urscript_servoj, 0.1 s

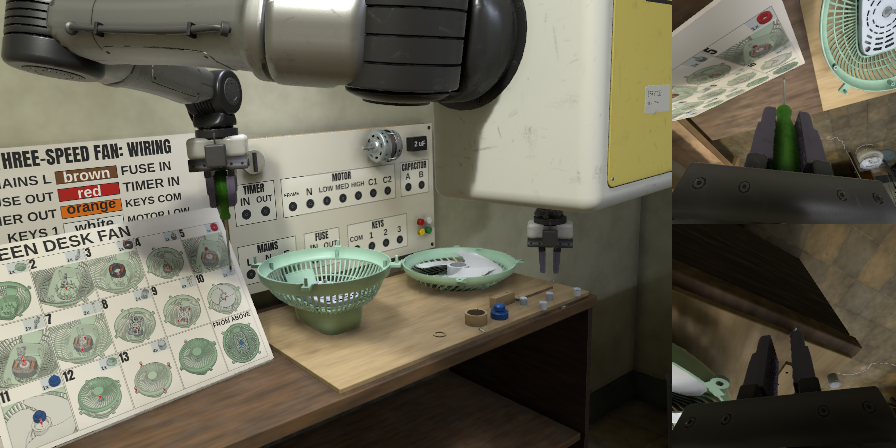R joints 41 79 -79 93 -102 54 75, 370 -551 46, 0 0 -100, -85 -52 0, 17. L joints 100 35 -107 98 96 -78 27, 543 162 294, 0 0 -100, -56 -83 0, 19. Torso joints 430. Base. Camera -314 591 431, 77 -60 -20, -62 -78 -6
servoj([0.7226, 1.3776, -1.3739, 1.6145, -1.7804, 0.9461, 1.3101]) # right
rq_move(210) # right
servoj([1.7370, 0.6140, -1.8649, 1.7077, 1.6805, -1.3586, 0.4678]) # left
rq_move(202) # left
set_torso([0.430])
set_base([0.000, 0.000, 0.0000])

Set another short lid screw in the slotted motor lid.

servoj([0.7251, 1.3756, -1.3746, 1.6189, -1.7841, 0.9485, 1.7182]) # right
rq_move(217) # right
rq_move(223) # left
set_base([0.000, 0.000, -0.0001])
